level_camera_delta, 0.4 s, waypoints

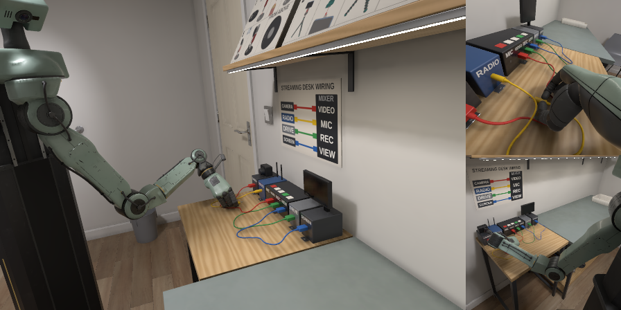R -39 503 1123, 41 91 12, 29 0 -96, 0, tips 24 42 129, 25 66 132, 8 54 76, -13 51 67. Base. Camera 504, -2 24 97, 100 10 0

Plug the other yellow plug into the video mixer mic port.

R500500499500500500501t499502498i500498498m500499503r500499503 B500500500
